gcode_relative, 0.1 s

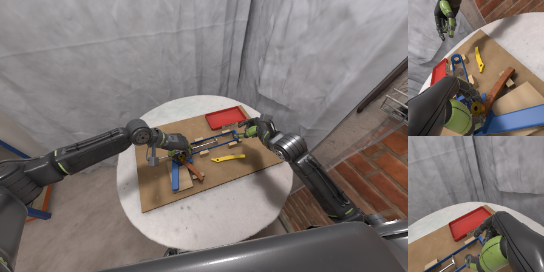R 467 -212 150, 42 62 -67, 82 -57 0, 22, tips 15 21 124, 16 73 125, 7 44 74, -10 40 66, -21 39 60. L 430 29 66, 0 0 -100, -21 98 0, 20, tips 15 -29 124, 24 -63 125, 6 -65 125, -10 -42 57, -22 -41 51. Base. Head -9 52. Camera 96 -12 625, 61 -10 -79, -16 -99 0

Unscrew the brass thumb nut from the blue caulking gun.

T2 G91 G1 X0.0 Y-0.3 Z0.0 A0.1 B0.0 C9.5 S5.4
